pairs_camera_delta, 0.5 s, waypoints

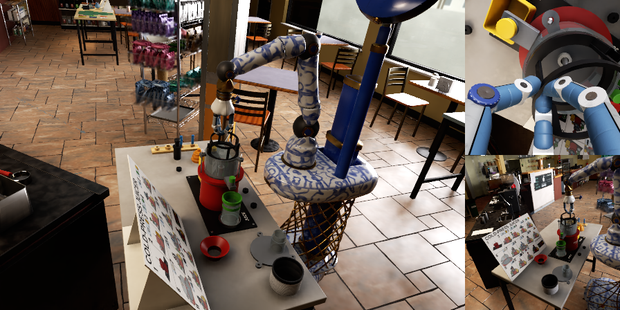R -49 -94 1287, -11 82 56, 35 56 -75, 0, tips 0 -10 146, 5 4 146, -5 4 146. Base. Camera 878, 9 -86 -50

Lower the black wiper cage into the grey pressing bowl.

position x=-5 y=+49 z=+26 rotation rx=-0.1 ry=+0.0 rz=+0.1 grip=+9 thumb thumb_x=+0 thumb_y=+16 thumb_z=-9 index index_x=-20 index_y=-12 index_z=-15 middle middle_x=+20 middle_y=-12 middle_z=-15 | base forward=+0 left=+0 turn_left=+0.0
